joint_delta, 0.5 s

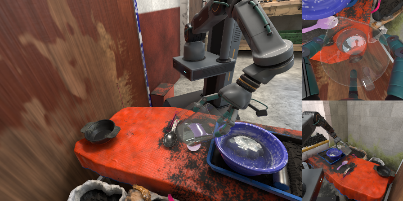R joints -79 61 64 -60 74 66, 319 596 663, 55 -13 -83, 83 25 51, 112, tips 0 -60 147, 56 34 147, -56 35 148. Torso joints 296. Camera 593 921 1024, -16 -83 -54, -96 26 -12

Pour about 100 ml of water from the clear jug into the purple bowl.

R463518473465529478485t502516501i457479495m536490497
